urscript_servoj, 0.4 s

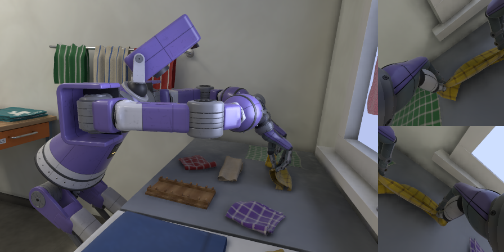R joints 130 6 -92 77 -122 80 -103, 637 74 854, 0 0 -100, 100 -4 0, 0, tips 14 40 124, 20 52 126, 5 51 125, -13 47 122. L joints 135 55 -98 93 71 -59 42, 645 256 854, 0 0 -100, -100 5 0, 0, tips 15 -41 126, 21 -53 126, 5 -51 126, -12 -47 122. Torso joints 262. Base. Camera 503 -798 1157, -22 95 -21, 97 23 6
servoj([2.2695, 0.1099, -1.5992, 1.3416, -2.1308, 1.3889, -1.8048]) # right
rq_move(255) # right
set_thumb([0.014, 0.040, 0.124]) # right
set_index([0.020, 0.052, 0.126]) # right
set_middle([0.005, 0.051, 0.125]) # right
set_ring([-0.013, 0.047, 0.122]) # right
servoj([2.3550, 0.9571, -1.7185, 1.6292, 1.2365, -1.0297, 0.7397]) # left
rq_move(255) # left
set_thumb([0.015, -0.041, 0.126]) # left
set_index([0.021, -0.053, 0.126]) # left
set_middle([0.005, -0.051, 0.126]) # left
set_ring([-0.012, -0.047, 0.122]) # left
set_torso([0.262])
set_base([0.000, 0.000, 0.0000])

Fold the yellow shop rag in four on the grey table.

servoj([2.2321, 0.1447, -1.6332, 1.4879, -2.1801, 1.4158, -1.6851]) # right
rq_move(254) # right
set_thumb([0.019, 0.068, 0.111]) # right
set_index([0.019, 0.033, 0.118]) # right
set_middle([0.005, 0.043, 0.121]) # right
set_ring([-0.013, 0.048, 0.122]) # right
servoj([2.3105, 1.0399, -1.7360, 1.7716, 1.1473, -1.0087, 0.8305]) # left
rq_move(254) # left
set_thumb([0.018, -0.074, 0.110]) # left
set_index([0.019, -0.032, 0.117]) # left
set_middle([0.005, -0.042, 0.121]) # left
